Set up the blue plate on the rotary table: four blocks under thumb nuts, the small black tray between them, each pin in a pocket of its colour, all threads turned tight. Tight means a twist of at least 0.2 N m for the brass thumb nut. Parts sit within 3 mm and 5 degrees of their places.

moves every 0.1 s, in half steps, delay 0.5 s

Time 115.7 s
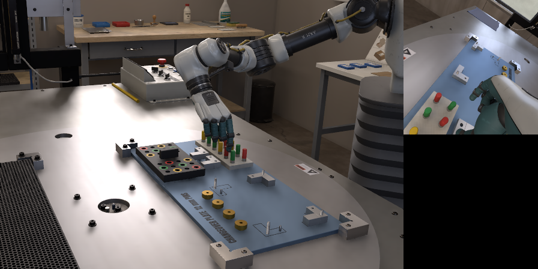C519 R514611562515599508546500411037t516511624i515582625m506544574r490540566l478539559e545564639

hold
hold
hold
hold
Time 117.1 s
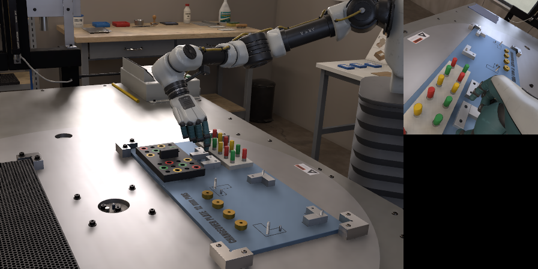C519 R504619577519598509544500410037t516511624i515582625m506544574r490540566l478539559e545564640

R504512500
hold
hold
hold
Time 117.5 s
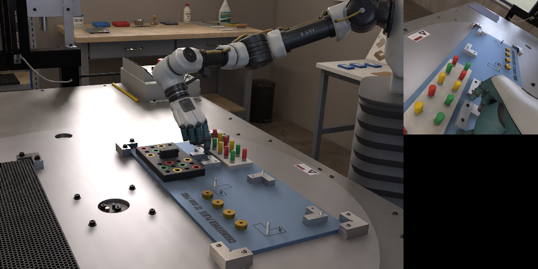C519 R504622577519598509544500410037t516511624i515582625m506544574r490540566l478539559e546565639

Rt500505500i500495500
hold
Ri500495500
Rt499504500i499495500
Rt499503500i500497500l501500500
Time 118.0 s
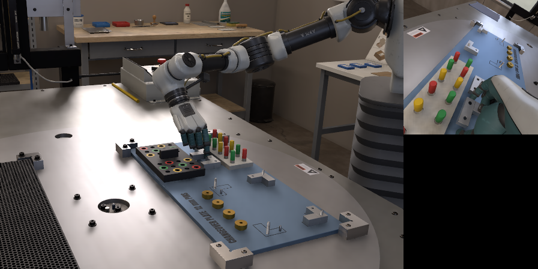C519 R504624577519598509544500410037t516511624i515582625m506544574r490540566l478539559e546567638

Rt500509499i501491499m500500498r500500498l501500499
Rt501516497i502485497m500500497r500500497l501500497
Rt501517497i502483497m500500497r500500497
R504486500t501518497i502482497m500500497r500500497l501500497
R504468500m500500497r500500497
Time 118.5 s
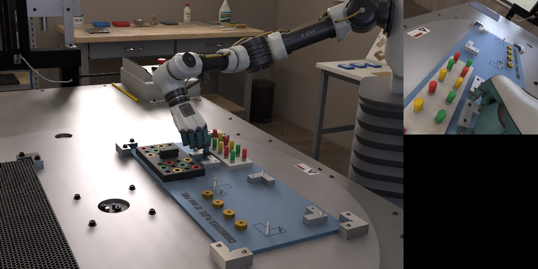C519 R504624577519598509544500410031t515515625i515577626m506544574r490540566l478539559e546567638

R509452486500504500500m500500497l500500498
R520448459500514500500m500500497r500501497l500500498
R532460427500528500500
R539476402500542500500m500500497r500501497l500501498
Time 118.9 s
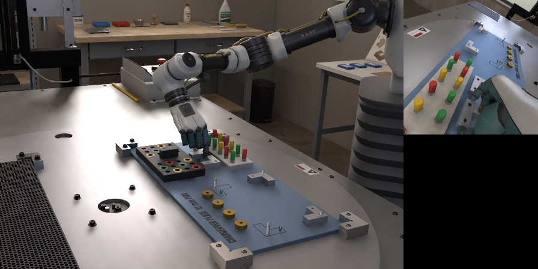C519 R504624577519598509544500410028t515516624i515576625m506544571r490540562l479539556e546566638

R543492390500552500500
R546498384498556500500t502518497m500500497r500501498l500501498
R546498384498556500500
R548498384498556502500
